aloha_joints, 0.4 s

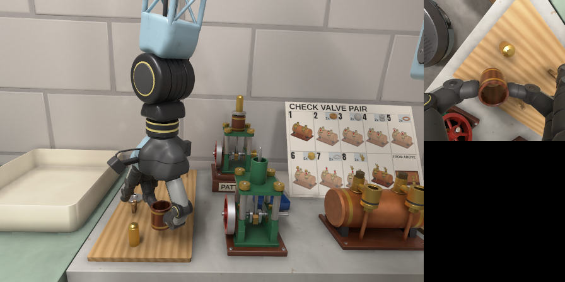R joints -61 58 2 108 -9 11 10, 347 548 70, 3 5 -100, 49 87 6, 36, tips 0 -32 157, 30 106 172, 0 27 160, -30 102 173. Torso joints 775. Base. Camera -63 310 376, 91 29 -29, 32 -95 4
[-1.059, 1.012, 0.034, 1.882, -0.149, 0.190, 0.169, 0.23, 0.000, -0.032, 0.157, 0.030, 0.106, 0.172, 0.000, 0.027, 0.160, -0.030, 0.102, 0.173, 0.775, 0.000, 0.000, 0.000]

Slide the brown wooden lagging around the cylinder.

[-1.031, 0.856, 0.055, 1.953, -0.149, 0.281, 0.151, 0.14, 0.000, -0.024, 0.154, 0.030, 0.105, 0.172, 0.000, 0.013, 0.155, -0.030, 0.095, 0.176, 0.775, 0.000, 0.000, 0.000]
